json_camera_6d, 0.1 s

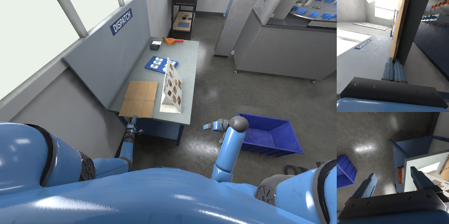R 287 111 731, -17 24 96, -97 -20 -12, 94. L -290 44 971, 7 -85 52, 0 52 85, 6. Base. Camera 848, 0 -53 -85
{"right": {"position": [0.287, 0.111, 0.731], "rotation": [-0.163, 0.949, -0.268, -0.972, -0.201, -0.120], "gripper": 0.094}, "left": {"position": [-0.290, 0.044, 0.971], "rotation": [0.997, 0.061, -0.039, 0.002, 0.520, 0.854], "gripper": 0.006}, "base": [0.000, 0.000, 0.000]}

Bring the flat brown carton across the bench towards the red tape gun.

{"right": {"position": [0.286, 0.111, 0.730], "rotation": [-0.163, 0.950, -0.267, -0.972, -0.201, -0.120], "gripper": 0.094}, "left": {"position": [-0.292, 0.073, 0.955], "rotation": [0.998, 0.058, -0.039, 0.003, 0.523, 0.853], "gripper": 0.000}, "base": [0.000, 0.000, 0.000]}
